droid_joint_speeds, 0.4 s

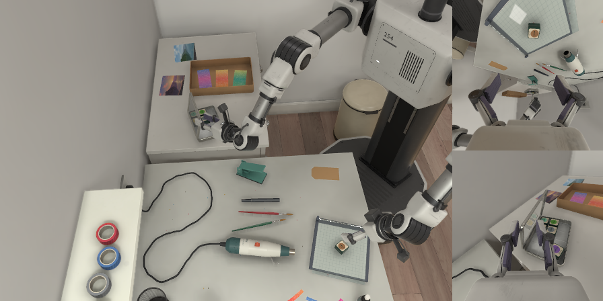R joints 99 -10 59 -80 -78 -32, 702 -356 121, 17 -96 -23, -98 -14 -14, 33. L joints 127 21 86 24 -50 56, 599 287 144, 0 -53 -85, 100 0 0, 96. Torso joints 636. Camera 1156 509 1208, -32 -51 -80, -80 59 -6

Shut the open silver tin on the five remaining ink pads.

[-0.04, -0.01, -0.06, 0.36, 0.03, 0.91, 0.66, 0.00, 0.00, 0.00, 0.00, 0.00, 0.00, 0.00, 0.000]
